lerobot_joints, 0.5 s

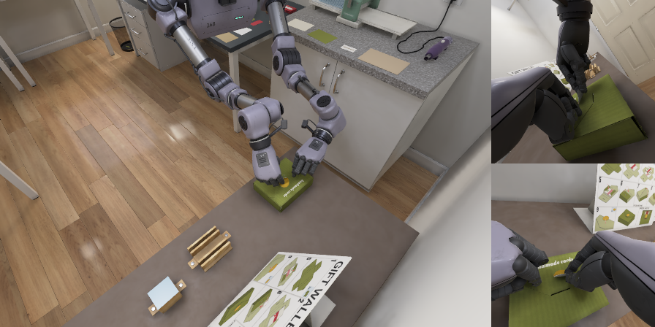R joints 42 -15 69 -15 -73 38, 705 -122 61, 9 34 -93, 90 -42 -7, 0, tips 14 41 124, 21 50 125, 5 45 62, -12 43 56, -28 40 51. L joints 50 -13 48 52 -62 -68, 705 -63 50, 23 -48 -85, -36 77 -53, 0, tips 21 -44 80, 20 -41 121, 5 -44 75, -11 -40 66, -27 -37 60. Torso joints 443. Base. Camera 1095 -438 765, -56 28 -78, 47 88 -2
{"right_j1.pos": 41.8, "right_j2.pos": -15.4, "right_j3.pos": 68.7, "right_j4.pos": -14.8, "right_j5.pos": -73.0, "right_j6.pos": 38.3, "right_grip.pos": 0, "right_thumb_x.pos": 13.9, "right_thumb_y.pos": 40.9, "right_thumb_z.pos": 124.0, "right_index_x.pos": 20.6, "right_index_y.pos": 49.6, "right_index_z.pos": 125.4, "right_middle_x.pos": 5.0, "right_middle_y.pos": 44.8, "right_middle_z.pos": 62.5, "right_ring_x.pos": -11.8, "right_ring_y.pos": 42.8, "right_ring_z.pos": 55.9, "right_little_x.pos": -27.7, "right_little_y.pos": 39.8, "right_little_z.pos": 51.1, "left_j1.pos": 50.3, "left_j2.pos": -13.5, "left_j3.pos": 47.9, "left_j4.pos": 52.1, "left_j5.pos": -62.1, "left_j6.pos": -67.6, "left_grip.pos": 0, "left_thumb_x.pos": 20.8, "left_thumb_y.pos": -44.0, "left_thumb_z.pos": 80.2, "left_index_x.pos": 19.9, "left_index_y.pos": -40.8, "left_index_z.pos": 121.5, "left_middle_x.pos": 5.0, "left_middle_y.pos": -43.7, "left_middle_z.pos": 74.6, "left_ring_x.pos": -11.3, "left_ring_y.pos": -39.9, "left_ring_z.pos": 66.1, "left_little_x.pos": -26.9, "left_little_y.pos": -37.1, "left_little_z.pos": 60.1, "t1.pos": 442.8, "forward.pos": 0.0, "left.pos": 0.0, "turn_left.pos": 0.0}

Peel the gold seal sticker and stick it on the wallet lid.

{"right_j1.pos": 43.0, "right_j2.pos": -15.5, "right_j3.pos": 68.1, "right_j4.pos": -14.9, "right_j5.pos": -73.7, "right_j6.pos": 38.6, "right_grip.pos": 0, "right_thumb_x.pos": 16.1, "right_thumb_y.pos": 50.3, "right_thumb_z.pos": 121.0, "right_index_x.pos": 19.8, "right_index_y.pos": 40.6, "right_index_z.pos": 121.5, "right_middle_x.pos": 5.0, "right_middle_y.pos": 44.8, "right_middle_z.pos": 62.8, "right_ring_x.pos": -11.6, "right_ring_y.pos": 42.8, "right_ring_z.pos": 55.9, "right_little_x.pos": -27.5, "right_little_y.pos": 39.9, "right_little_z.pos": 51.1, "left_j1.pos": 49.8, "left_j2.pos": -13.4, "left_j3.pos": 48.0, "left_j4.pos": 51.9, "left_j5.pos": -62.2, "left_j6.pos": -67.8, "left_grip.pos": 0, "left_thumb_x.pos": 21.4, "left_thumb_y.pos": -43.9, "left_thumb_z.pos": 80.8, "left_index_x.pos": 19.2, "left_index_y.pos": -34.4, "left_index_z.pos": 118.3, "left_middle_x.pos": 5.0, "left_middle_y.pos": -43.4, "left_middle_z.pos": 74.8, "left_ring_x.pos": -11.0, "left_ring_y.pos": -39.9, "left_ring_z.pos": 66.5, "left_little_x.pos": -26.8, "left_little_y.pos": -37.1, "left_little_z.pos": 60.3, "t1.pos": 442.4, "forward.pos": -0.1, "left.pos": 0.1, "turn_left.pos": 0.0}
